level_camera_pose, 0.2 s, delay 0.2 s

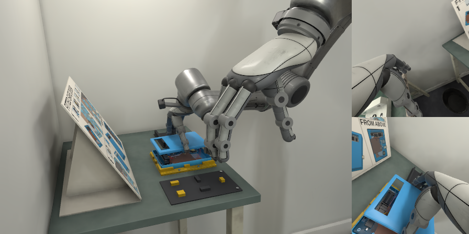R -12 356 915, -1 100 3, -28 -3 96, 104, tips 7 -24 127, 25 115 133, 6 116 132, -11 115 130. L 100 158 406, 0 100 0, 92 0 39, 104, tips 9 10 133, 25 -112 135, 6 -113 135, -11 -113 131. Base. Camera 410, -1 29 96, 100 4 0
R497589479499600503472497596104t500500500i500500500m500500500r500500500 L525540351500600500592500539104t500500500i500500500m500500500r500500500 B500500500

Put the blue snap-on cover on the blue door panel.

R499590473499600503472497596104t497508503i500494502m500499500r500498501
